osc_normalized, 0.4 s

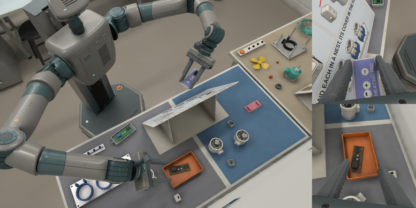R 742 -253 129, 42 48 -77, 75 -66 0, 60. L 580 153 147, -8 -64 -76, -99 11 0, 51. Base. Camera 848 -401 1029, -32 37 -87, 80 60 -4

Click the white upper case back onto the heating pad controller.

[0.000, -0.002, -0.001, 0.000, 0.000, 0.000, 0.07, -0.240, -0.545, -0.028, -0.011, -0.006, -0.054, 0.35, 0.000, 0.000, 0.000]
